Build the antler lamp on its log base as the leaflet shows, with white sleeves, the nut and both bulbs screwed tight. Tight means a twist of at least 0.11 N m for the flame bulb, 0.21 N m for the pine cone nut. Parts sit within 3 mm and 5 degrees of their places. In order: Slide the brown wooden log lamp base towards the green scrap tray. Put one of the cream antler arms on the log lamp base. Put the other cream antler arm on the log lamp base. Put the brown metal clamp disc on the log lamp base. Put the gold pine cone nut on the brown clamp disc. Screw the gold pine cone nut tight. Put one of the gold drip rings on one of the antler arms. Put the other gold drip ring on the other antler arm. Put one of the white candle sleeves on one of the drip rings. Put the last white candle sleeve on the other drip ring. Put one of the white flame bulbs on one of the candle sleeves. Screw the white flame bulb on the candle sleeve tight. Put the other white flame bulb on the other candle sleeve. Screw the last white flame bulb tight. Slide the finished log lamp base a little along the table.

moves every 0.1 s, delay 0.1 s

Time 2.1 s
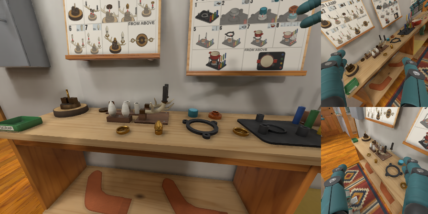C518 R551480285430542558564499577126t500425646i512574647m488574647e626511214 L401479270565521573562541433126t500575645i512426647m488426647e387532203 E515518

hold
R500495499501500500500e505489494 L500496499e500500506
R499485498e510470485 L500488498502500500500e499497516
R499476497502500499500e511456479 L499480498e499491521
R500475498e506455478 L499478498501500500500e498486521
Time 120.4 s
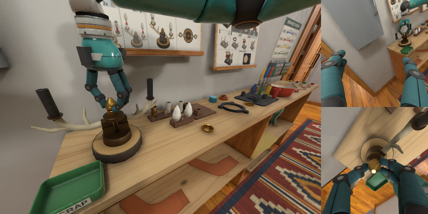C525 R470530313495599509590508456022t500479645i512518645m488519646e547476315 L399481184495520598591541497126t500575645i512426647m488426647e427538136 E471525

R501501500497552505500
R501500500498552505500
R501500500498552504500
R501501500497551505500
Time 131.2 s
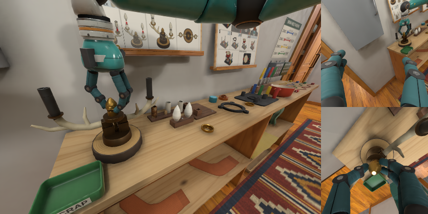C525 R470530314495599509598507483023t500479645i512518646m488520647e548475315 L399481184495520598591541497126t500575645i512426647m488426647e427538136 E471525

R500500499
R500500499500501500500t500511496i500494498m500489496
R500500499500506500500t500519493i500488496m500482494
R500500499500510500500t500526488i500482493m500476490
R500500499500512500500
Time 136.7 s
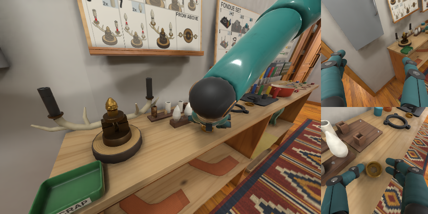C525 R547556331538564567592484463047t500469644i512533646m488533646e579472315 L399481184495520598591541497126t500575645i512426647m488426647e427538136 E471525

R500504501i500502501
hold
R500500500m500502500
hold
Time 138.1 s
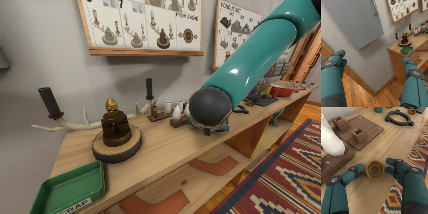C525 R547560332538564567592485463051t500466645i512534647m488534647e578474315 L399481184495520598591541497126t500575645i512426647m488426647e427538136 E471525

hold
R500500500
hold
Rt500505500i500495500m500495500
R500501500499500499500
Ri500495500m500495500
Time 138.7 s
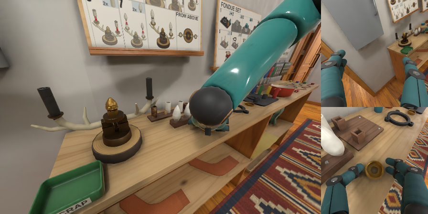C525 R547560331538564567592484463046t500468645i512531647m488531647e578474315 L399481184495520598591541497126t500575645i512426647m488426647e427538136 E471525

R500502500t500505500i500495500m500495500
Rt500505500i500495500m500495500
Rt500501500m500499500
R501502499500500500500t500503499i500498499m500496499
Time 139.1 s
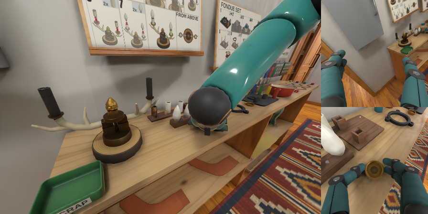C525 R547560332538564567592484463040t500470646i512526647m488529647e578474315 L399481184495520598591541497126t500575645i512426647m488426647e427538136 E471525

Rt500508498i500495498m500492498
Rt500513496i500492497m500489497
R501501500
R501498500t500512497i500495499m500487497
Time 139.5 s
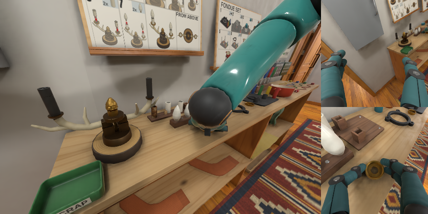C525 R547560331538564567592484463035t500473645i512520644m488529647e578475315 L399481184495520598591541497126t500575645i512426647m488426647e427538136 E471525

R500494500i500497500m500486497
R497486499500498500500t500508499i500500501m500487498
R490479497500495500500t500503500i500504502m500490498
R475470492500492500500t500502500i500505501m500491498
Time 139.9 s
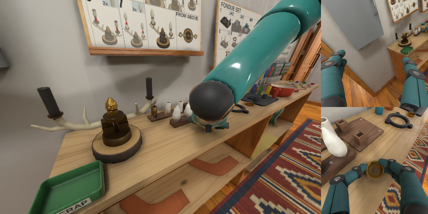C525 R546556331536564567592484465033t500473645i512517645m488530647e579473315 L399481184495520598591541497126t500575645i512426647m488426647e427538136 E471525

R462465486500489500500i500504501e478481503
R454466483500488500500m500492498e462474503
R451469481500488500500t500505499e454471500
R451470481500489500500e452469496
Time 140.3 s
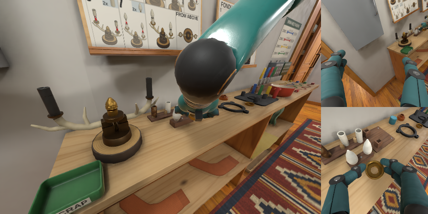C525 R527540324523565573597484483036t500472645i512521646m488529647e565461316 L399480184495520598591541497126t500575645i512426647m488426647e427538136 E471525

R452470481500489500500e457472493
R452472481499489500500e458470489
R452471482499490500500e461470486
R450472485500492500500e465477485
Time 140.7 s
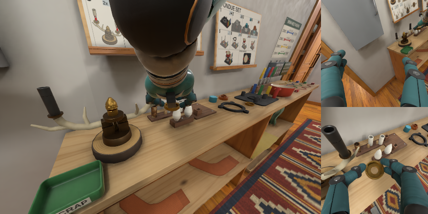C525 R505527316511565575599484499036t500472645i512521646m488529647e547447312 L399480184495520598591541497126t500575645i512426647m488426647e427538136 E471525

R448474487500493500500
R447476490500493500500
R446479492499494500500
R444480493500495500500
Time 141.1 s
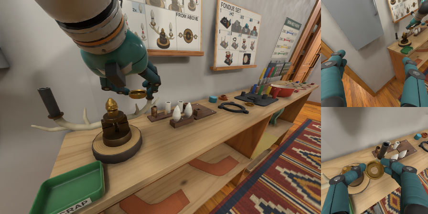C525 R482517312504565576598484508036t500472645i512521646m488529647e533443306 L399481184495520598591541496126t500575645i512426647m488426647e427538136 E471525

R443482493500495500500
R443486494500495501500t500506499
R446489494500495501500t500507498i500499499m500491498
R453492494500496500500t500508498i500497499m500490498
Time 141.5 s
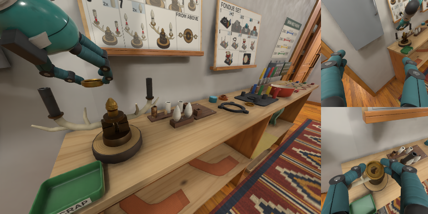C525 R460511310500565576598484514036t500472645i512521646m488529647e522442300 L399481184495520598591541497126t500575645i512426647m488426647e427538136 E471525

R463495494500496500500t500510497m500489498
R475498495500497501500t500511497i500496499m500488497
R485499497
R494499499t500505499i500501500m500490498
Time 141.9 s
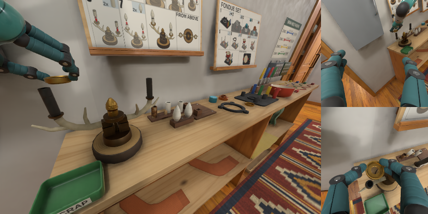C525 R446509308497565576597484518033t500473645i512518645m488529647e512444293 L399481184495520598591541497126t500575645i512426647m488426647e427538136 E471525

Rt500502499i500504501m500492498
Rt500502500
Rt500504499m500492499
R500500499
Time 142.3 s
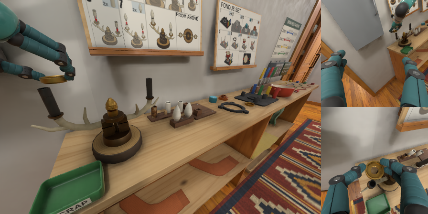C525 R445509307496565576597484518036t500471645i512521645m488529646e511445292 L399481184495520598591541497126t500575645i512426647m488426647e427538136 E471525

R500500495497499500500
R500499490492499499500
R501499486489500499500
R501500485488500499500
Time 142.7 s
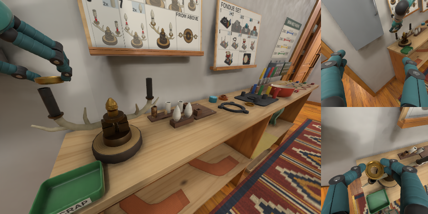C525 R445509303496572569597485521036t500472645i512521645m488529647e512444293 L399481184495520598591541497126t500575645i512426647m488426647e427538136 E471525

R500502489491500499500
R500503495495500500500
R500502498
hold
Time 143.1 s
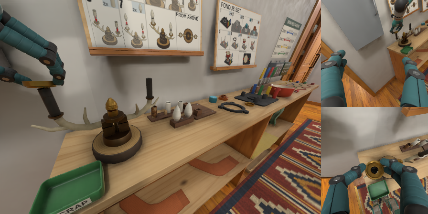C525 R445510300497578563597487522036t500472645i512521645m488529647e513445294 L399481184495520598591541497126t500575645i512426647m488426647e427538136 E471525

hold
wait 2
R500502501
R501503501
R501504501
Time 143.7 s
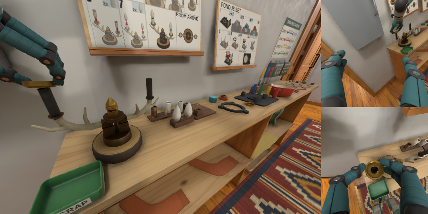C525 R445510300496578563597487522036t500472645i512521645m488529647e513445294 L399481184495520598591541497126t500575645i512426647m488426647e427538136 E471525

R500504501
R500505500
R500505500
R500505500
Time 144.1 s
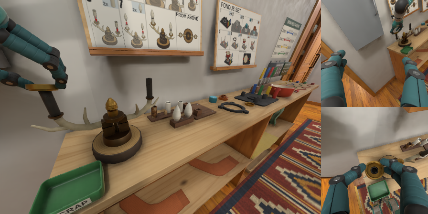C525 R445512300496578563597487522036t500472645i512521645m488529647e513446295 L399481184495520598591541497126t500575645i512426647m488426647e427538136 E471525

R500504500
R500504500
R500504500
hold
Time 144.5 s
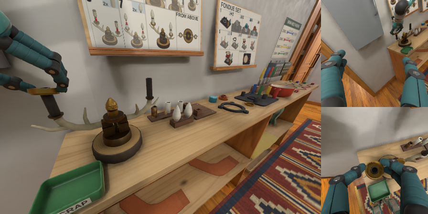C525 R445514300496578563597487522036t500472645i512521645m488529647e512447295 L399481184495520598591541497126t500575645i512426647m488426647e427538136 E471525

hold
R500504500
R501510500
R500516500
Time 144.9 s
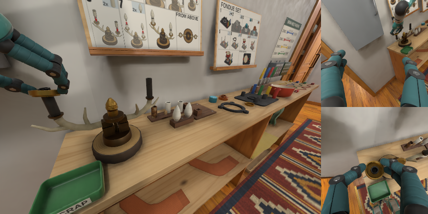C525 R445516300496578563597487522036t500472645i512521645m488529647e512449295 L399481184495520598591541497126t500575645i512426647m488426647e427538136 E471525

R500519500
R500519501
R500516501
R500510500
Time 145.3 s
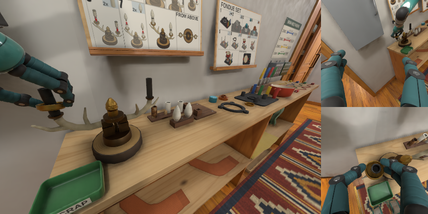C525 R445523300497578563597487522036t500471645i512521645m488529647e511452295 L399481184495520598591541497126t500575645i512426647m488426647e427538136 E471525

R501506500
hold
Rt500506499i500499500m500492498
Rt500508499i500498500m500491498
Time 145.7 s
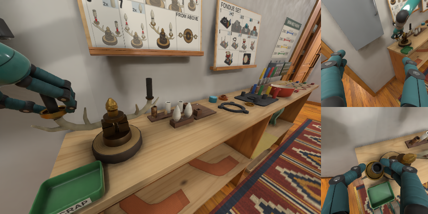C525 R445525301496578563597487522036t500472645i512521645m488528647e511454295 L399481184495520598591541497126t500575645i512426647m488426647e427538136 E471525

Rt500509498i500497500m500490498
Rt500507498m500492498
Rt500502500i500501500m500497500
Rt500499500i500503500m500501500
Rt500497500i500505500m500502500
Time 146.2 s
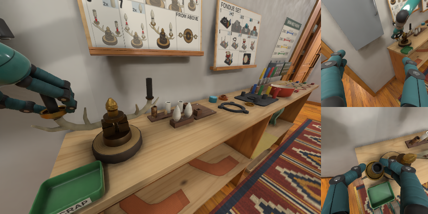C525 R445525301496578563597487522035t500472645i512519645m488529647e511454295 L399481184495520598591541497126t500575645i512426647m488426647e427538136 E471525

R500501500t500496500i500505500m500503500
Rt500496500i500505500m500504500
Rt500493500i500511501m500506500
Rt500495500i500511501
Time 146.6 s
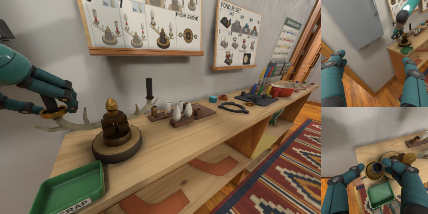C525 R445526301496578563597487522044t500467645i512525645m488532647e510454295 L399481184495520598591541497126t500575645i512426647m488426647e427538136 E471525

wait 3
Ri500501500
hold
hold
R500498499t500496500i500505500m500504500
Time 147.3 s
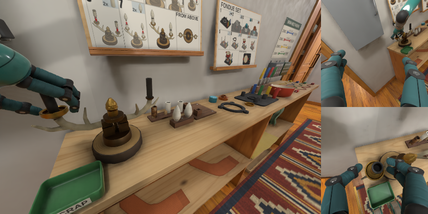C525 R445526301496578563597487522055t500463645i512535646m488536647e510454295 L399481184495520598591541497126t500575645i512426647m488426647e427538136 E471525

R501495497
R501492496500501500500
R501488497500503500500
R508479506501508500500
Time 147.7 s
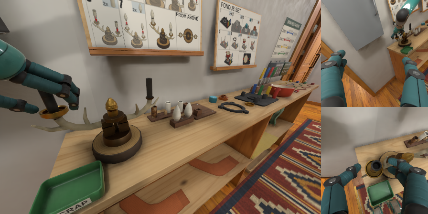C525 R446523299497578563597487521062t500460645i512539646m488539647e510453295 L399481184495520598591541497126t500575645i512426647m488426647e427538136 E471525

R517471517501513500500e509481503
R526472527501514500500
R533477532501513499500
R540482535501512499500
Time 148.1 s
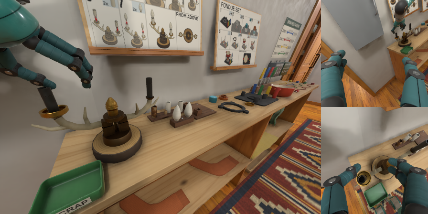C525 R455512308508577563599487503063t500460645i512540646m488539647e515446297 L399480184495520598591541497126t500575645i512426647m488426647e427538136 E471525

R544486536501511499500
R546491535501510499500
R549496533501510499500
R550501530501510499500
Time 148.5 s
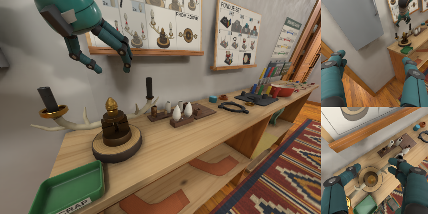C525 R474506322519576562598486487063t500460645i512540646m488539647e530442304 L399480184495520598591541497126t500575645i512426647m488426647e427538136 E471525

R551505528501510499500
R552508525501510498500
R552511524501510498500e538501508
R552514523501509499500
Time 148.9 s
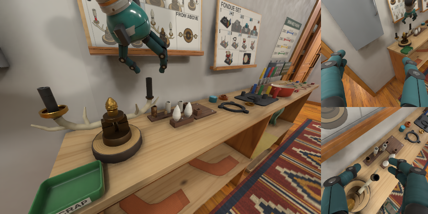C525 R497509334530575559595484473063t500460645i512540646m488539647e548442310 L399480184495520598591541497126t500575645i512426647m488426647e427538136 E471525

R551515523501509499500
R552516523501509499500
R552517523501509499500
R551518523501509499500
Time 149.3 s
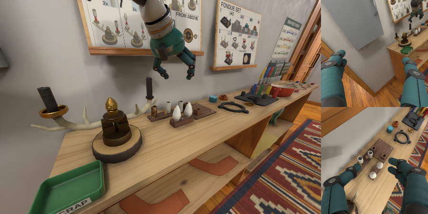C525 R520515344538574556590484460063t500460645i512540646m488539647e565444313 L399480184495520598591541497126t500575645i512426647m488426647e427538136 E471525

R552518524501509499500e534507498
R551518524501509499500e532506496
R550518524501508499500e529508495
R550518525501508499500e527508495
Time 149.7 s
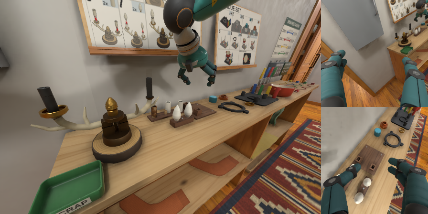C525 R543524354546572551584483448063t500460645i512540646m488539647e580448312 L399480184495520598591541497126t500575645i512426647m488426647e427538136 E471525

R551519525501508499500
R551519524501508499500
R551516524502508499500
R551518523502508499500
